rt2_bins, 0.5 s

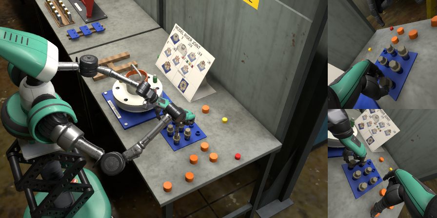R 587 -356 997, 0 -1 -100, 86 51 -1, 63, tips 15 -9 124, 15 94 125, 6 44 74, -10 41 66, -22 40 59. L 587 -183 895, 0 0 -100, -86 50 0, 16, tips 15 -25 124, 16 -68 126, 6 -43 75, -10 -40 66, -21 -39 60. Base. Camera -23 -1310 2220, 34 63 -70, 88 -48 -1

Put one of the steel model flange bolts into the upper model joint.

0 128 128 128 128 128 128 158 128 138 128 128 116 128 128 128 128 128 128 128 128 128 128 128 128 127 128 128 128 255 128 122 126 128 135 126 128 128 126 128 128 127 128 128 126 128 128 128
